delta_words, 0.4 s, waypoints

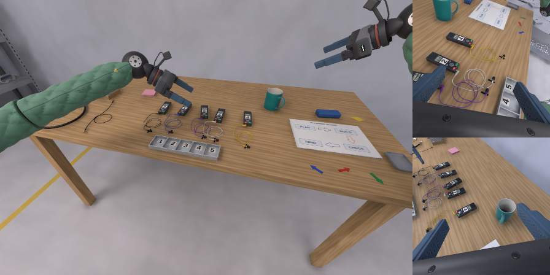R 399 165 634, -60 56 57, 57 -20 80, 110. L -68 304 621, 84 54 0, -1 0 -100, 110. Camera 479, 0 64 77, 100 0 0

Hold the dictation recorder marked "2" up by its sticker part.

R right 0 tipaway 0 L right 8 down 17 away 15 cw 1
